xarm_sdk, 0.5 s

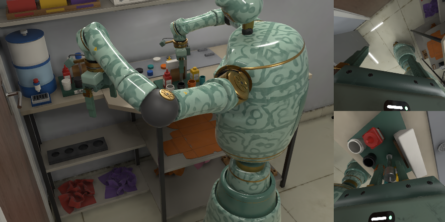R 423 -273 114, -2 -2 -100, 45 -89 1, 34. L 412 410 324, 0 0 -100, 0 -100 0, 110. Base. Camera -135 1150 889, 34 -76 -56, -92 -39 -3
right.set_servo_cartesian([423.2, -273.2, 114.4, 179.7, 1.4, 26.7])
right.set_gripper_position(264)
left.set_servo_cartesian([412.5, 410.2, 323.9, 180.0, 0.0, 0.1])
left.set_gripper_position(850)
base.move(0.0, 0.0, 0.0)

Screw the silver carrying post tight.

right.set_servo_cartesian([423.6, -273.1, 113.9, 180.6, 1.4, 76.4])
left.set_servo_cartesian([412.6, 410.2, 323.9, 180.0, 0.0, 0.1])
